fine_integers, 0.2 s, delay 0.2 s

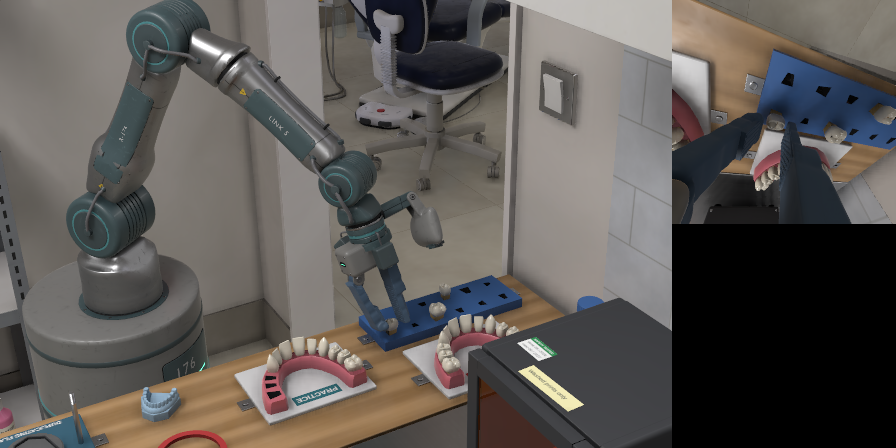R 615 -17 42, 35 -3 -94, 55 81 18, 27. Camera 1175 -1347 958, -40 80 -46, 90 43 -4
61541,-1698,4245,8612,26590,1165,2712

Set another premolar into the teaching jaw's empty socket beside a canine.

61457,-1792,3498,8611,26590,1162,2712
